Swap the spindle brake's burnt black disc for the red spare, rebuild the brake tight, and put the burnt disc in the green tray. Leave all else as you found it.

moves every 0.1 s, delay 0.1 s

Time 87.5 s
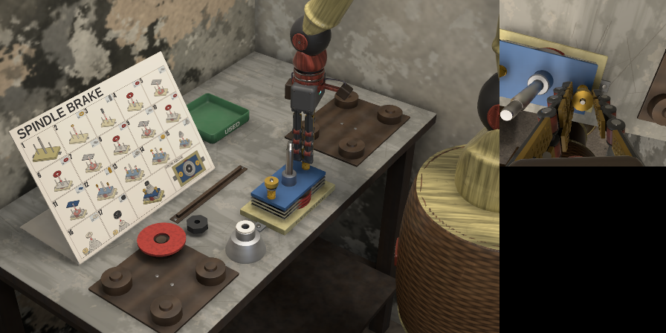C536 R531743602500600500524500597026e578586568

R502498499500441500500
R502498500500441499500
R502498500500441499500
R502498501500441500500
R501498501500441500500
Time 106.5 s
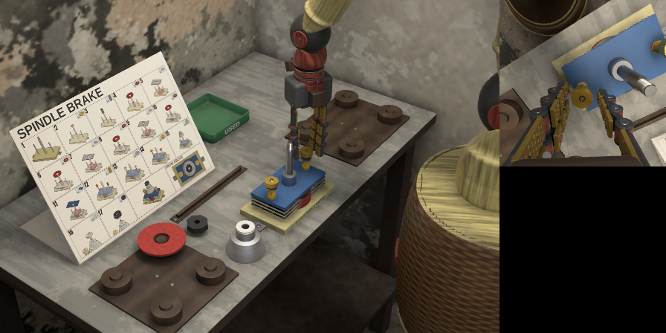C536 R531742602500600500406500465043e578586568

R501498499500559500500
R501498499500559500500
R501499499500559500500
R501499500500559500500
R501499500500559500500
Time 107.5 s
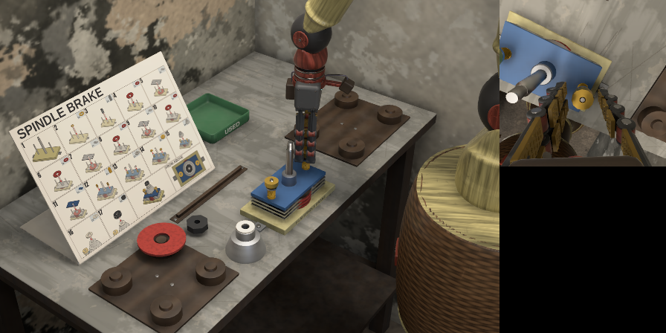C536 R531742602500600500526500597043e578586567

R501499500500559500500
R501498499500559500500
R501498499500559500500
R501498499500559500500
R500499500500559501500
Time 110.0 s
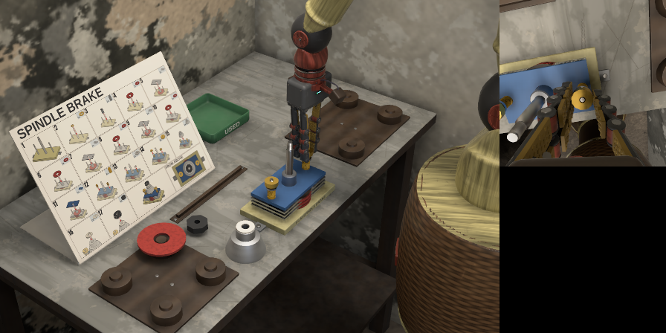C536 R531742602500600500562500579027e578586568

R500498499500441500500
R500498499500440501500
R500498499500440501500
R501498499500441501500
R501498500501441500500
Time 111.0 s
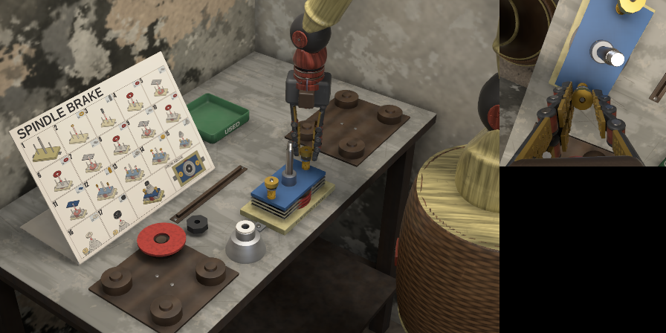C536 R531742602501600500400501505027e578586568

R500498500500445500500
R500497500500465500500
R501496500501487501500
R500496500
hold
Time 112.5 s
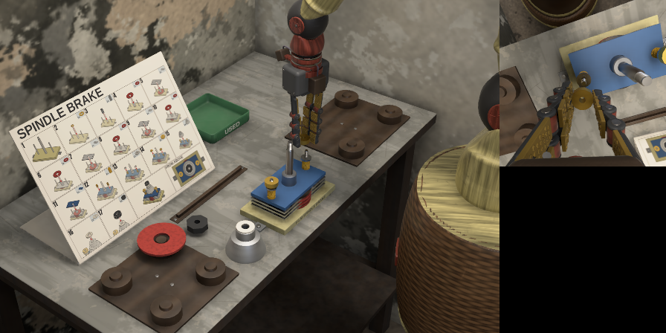C536 R529736606501600500415500448027e580584568

R497500511500548500500
R495501513501551500500
R494502515501553500500
R494504516501553500500
R494504517500553500500
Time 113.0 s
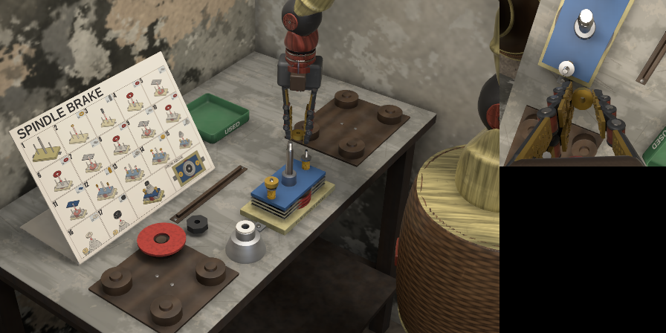C536 R526737612501600500403501526027e577586571

R494504517500553500500
R493504516501553501500
R494506514501553500500
R495506513501553500500
R496507511500552500500
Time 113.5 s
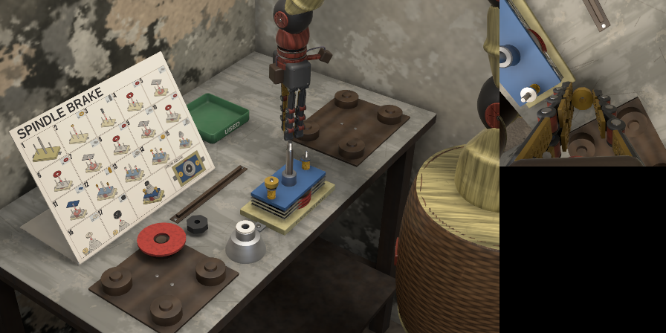C536 R522741621501600500468500595027e573591578

R497507510500549501500
R497508509501538501500
R497511509501526500500
R496523509500513500500
R496533510
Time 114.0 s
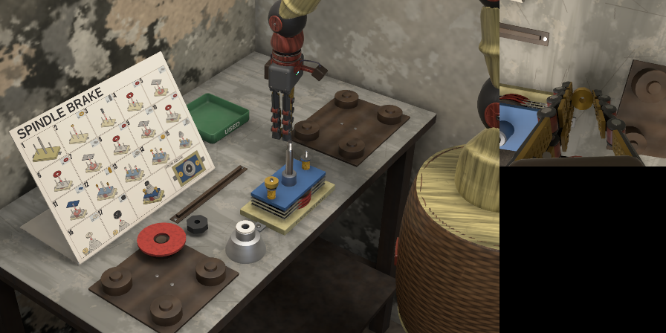C536 R520746627501600500543500590027e569596583

R498536506
R500531501501500501500
R501521498
R502511498
R501503499
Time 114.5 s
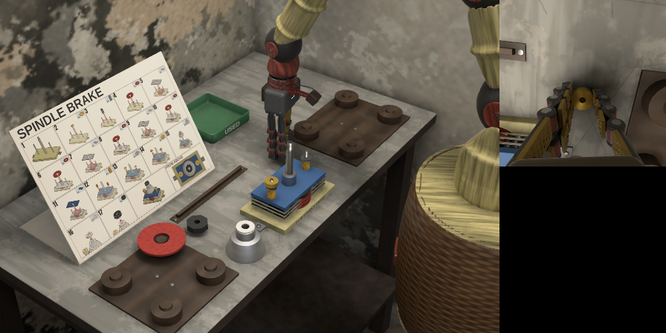C536 R518763630500600500546500589027e562607590

R501500499
hold
hold
R501499499500500499513
hold
hold
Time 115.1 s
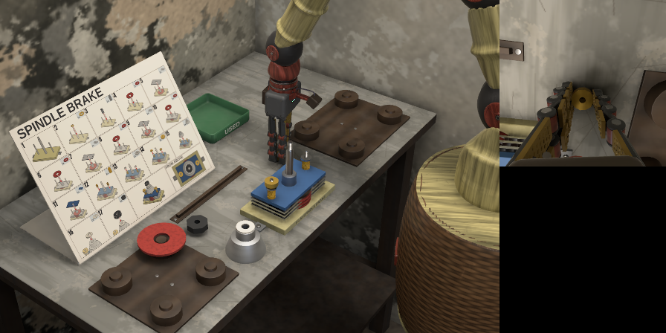C536 R518764630500600500546500589027e561607591

hold
hold
hold
R500498499
hold
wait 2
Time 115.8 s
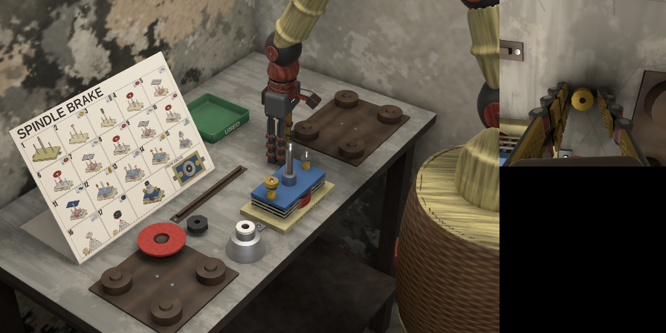C536 R518764630501600500546500589040e561608591

hold
hold
R501498498
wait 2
R500498499
hold
R501497499
R501493499
R501486499
R501476499
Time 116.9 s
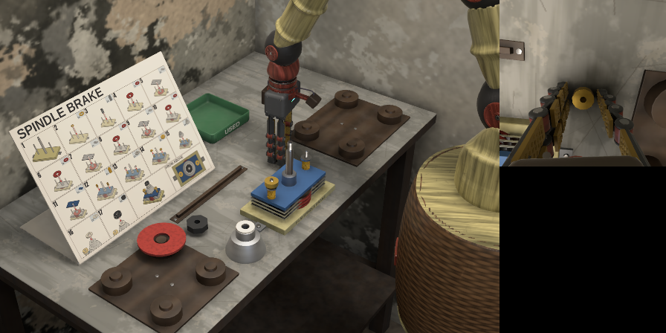C536 R518764630501600500546500589040e561607591

R501469498
R500464499
R501463498
R500463499
R500464499
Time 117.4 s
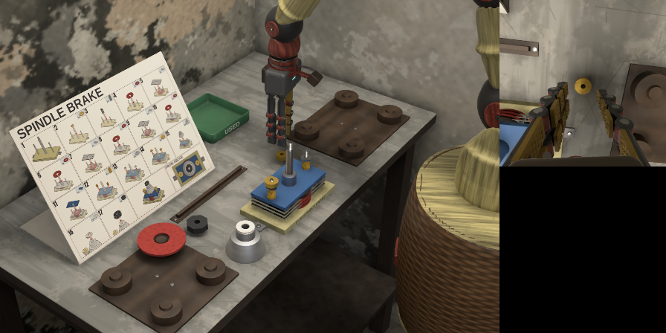C536 R518748630501600500546499589040e567597585

R500463498
R500464495
R500469490499502500500
R498474485500506500500
R498481483500517500500
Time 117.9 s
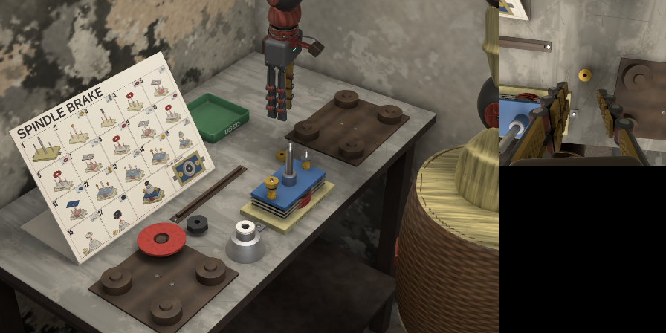C536 R518730628500600500547500588040e575588577

R498487481500530500500
R497490476499541500500
R496491470499548500500
R495493464500551500500
R495495461500552500500
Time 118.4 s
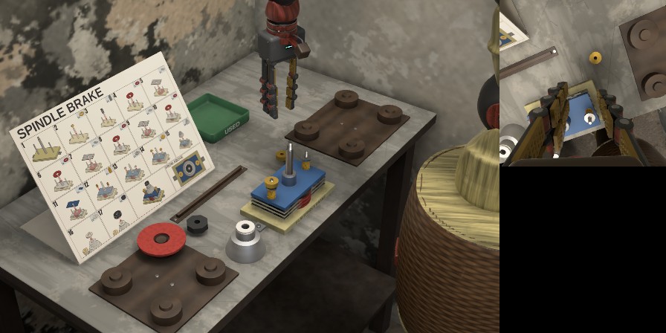C536 R516723617501600500588500547040e578583569

R495496460499552500500
R495496461499551500500
R495495462500551500500
R495496462500552500500
R495497465499552501500
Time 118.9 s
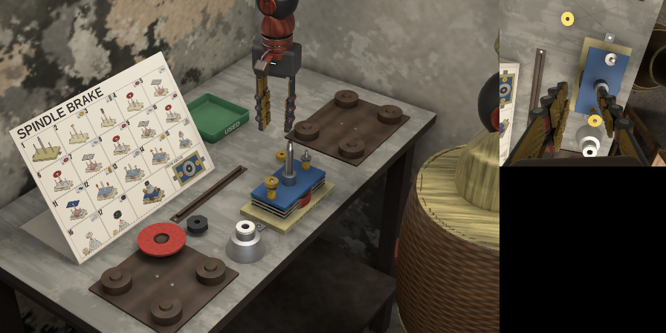C536 R514722596501600501590499455040e580580559

R497499470499550501500
R498500478499546501500
R498503484499539500500
R498509484499524500500
R498516482500511500500
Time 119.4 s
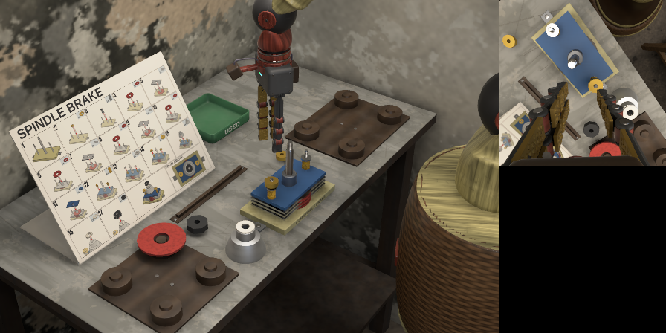C536 R512722582501600500524500403040e581579554

R499525485
R500530491
R501525497
R502516500
R502506501
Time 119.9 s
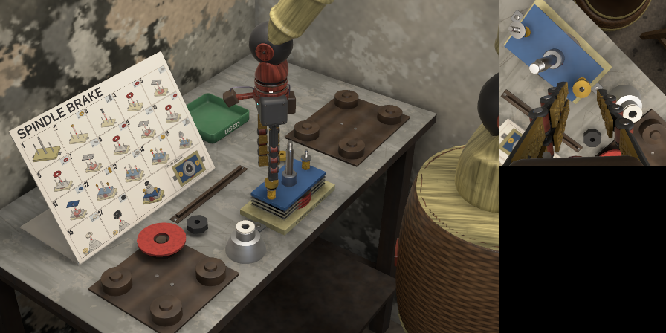C536 R511736575501600500515500401040e572585554

R502501500
hold
hold
hold
hold
R501499501
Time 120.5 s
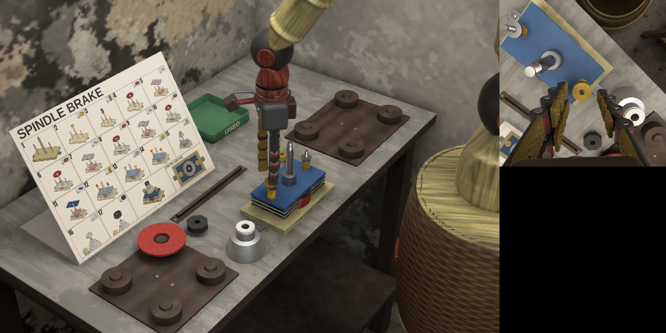C536 R511737575501600500515500401040e572585555

R501499502
hold
hold
hold
R501504500
R502510500
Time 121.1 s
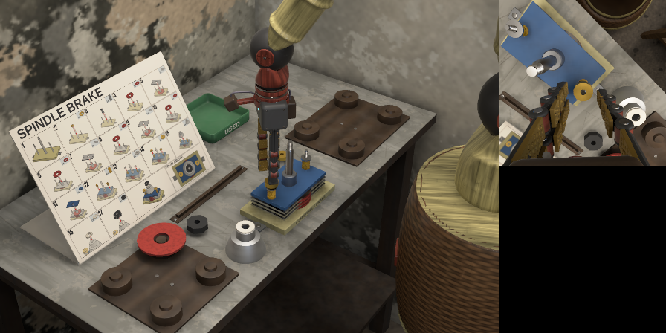C536 R511738576501600500515500401040e571585555

R502513500
R501511500
R501506500
hold
hold
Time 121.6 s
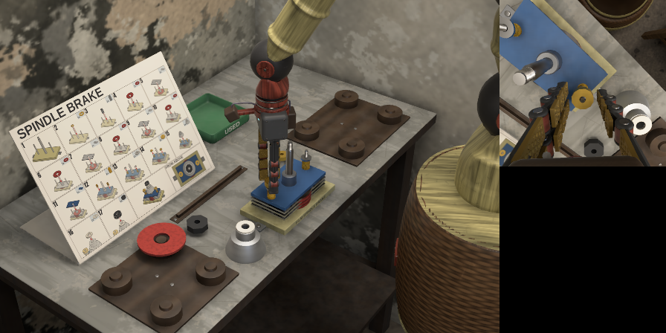C536 R511743576501600500515500401040e568588556

R501499500500500501478
R501499500
hold
hold
hold
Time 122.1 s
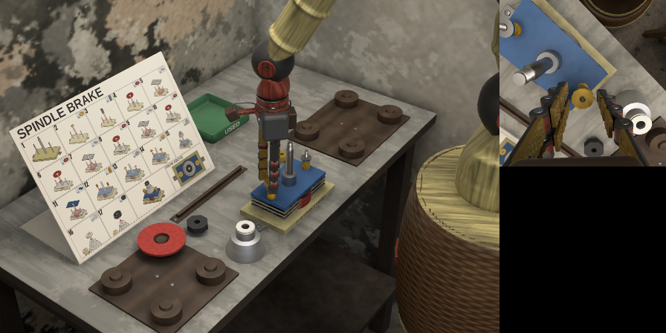C536 R511743576500600500515500401037e568588556

hold
hold
hold
hold
hold
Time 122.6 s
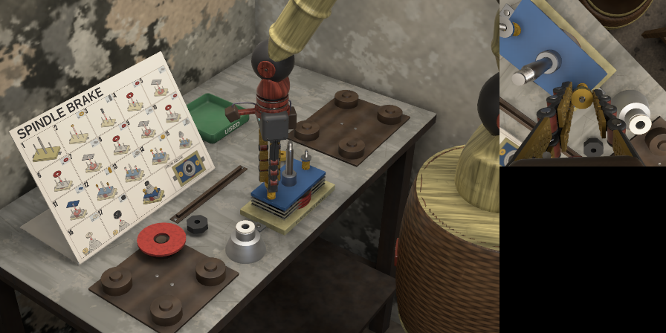C536 R511743575500600500515500401027e568588556

hold
hold
R501498501500477500500
R501498501500453500500
R501498501500442500500
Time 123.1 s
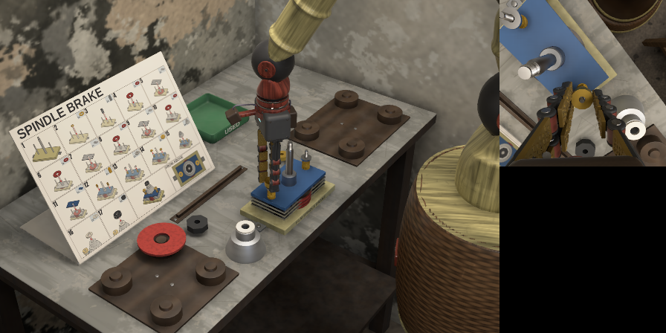C536 R512743575500600500536500407027e568588556

R500498501500441500500
R500498501500442500500
R500498501500442500500
R500498501500442500500
R500498501500442500500
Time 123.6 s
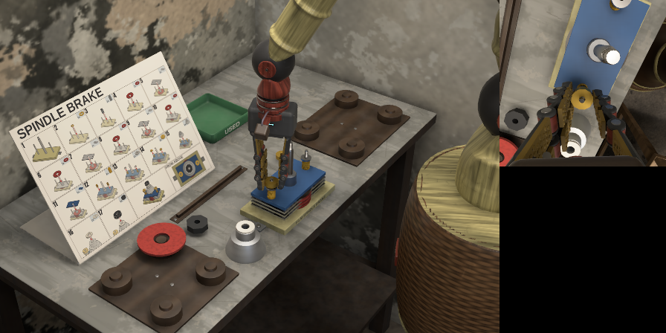C536 R512743576500600500599500487027e568588556

R500498501500442500500
R500498500500442500500
R500498500500442500500
R500498500500442500500
R500498500500443500500
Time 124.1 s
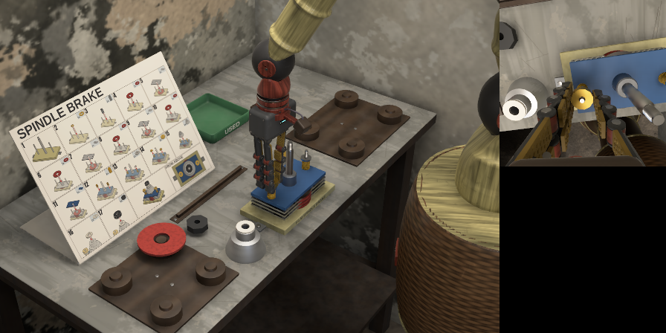C536 R512743576500600500559500581027e568588556

R500498500500443500500
R500498500500442500500
R500498500500442500500
R501498499500442500500
R501498499500442500500
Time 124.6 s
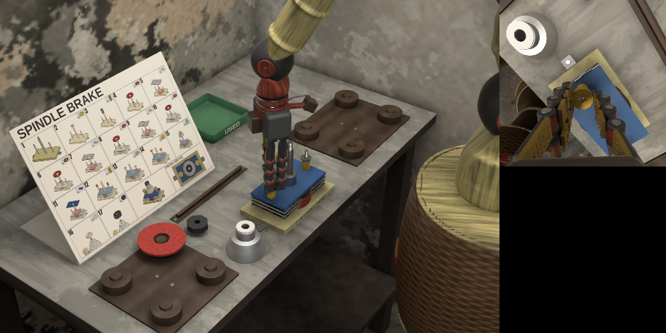C536 R511743576501600500458500591027e568588556

R501498500500442500500
R501498500500443500500
R501498500500443500500
R501498500500442500500
R501498500500442501500
